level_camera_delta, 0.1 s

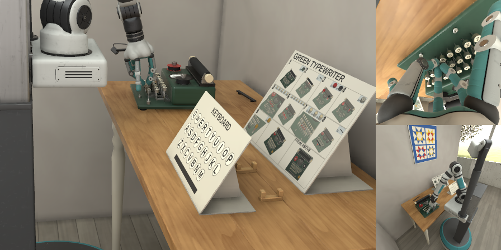R -115 507 1906, 25 97 5, 95 -26 18, 6, tips 0 -10 147, 111 -36 131, 7 9 147, -7 9 147, -108 -35 133. Base. Camera 580, 2 33 94, 100 -7 0

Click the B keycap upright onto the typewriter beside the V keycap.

R499502501500500500499t500500500i502499498m499500499r501500500l497499498 B500500500
